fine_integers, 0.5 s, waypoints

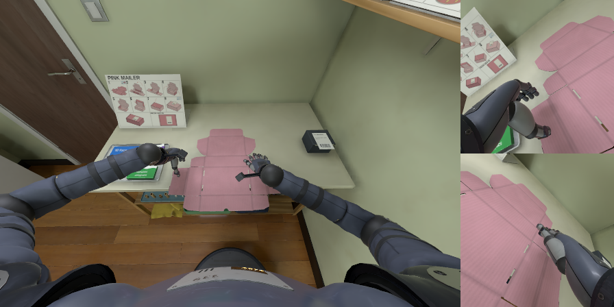R 482 -116 828, 4 -3 -100, 100 8 4, 28, tips 56 104 75, 27 141 100, 4 153 102, -17 145 98, -40 123 85. L 514 230 856, -10 -9 -99, -100 0 10, 72, tips 15 -3 125, 21 -90 126, 4 -91 125, -12 -92 122, -28 -95 107. Base. Head 0 52. Camera 125 0 1449, 62 0 -79, 0 -100 0
48245,-11644,82763,20946,22754,96,2845,5557,10380,7479,2655,14120,9994,400,15330,10205,-1742,14461,9782,-3984,12333,8503,51413,22989,85574,21318,-21290,-103,7237,1525,-300,12451,2095,-8974,12569,411,-9101,12524,-1243,-9171,12164,-2795,-9510,10701,0,0,0,-14,9070

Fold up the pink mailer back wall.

43814,-1405,79552,18935,22898,2086,2997,5567,10385,7359,2666,14532,9554,404,15342,10191,-1734,14469,9773,-3992,12330,8523,53588,24220,87223,19864,-20221,1674,4642,1523,-1919,12447,2093,-7621,12562,413,-7857,12529,-1241,-8027,12165,-2732,-8166,10875,17,0,0,-28,9066
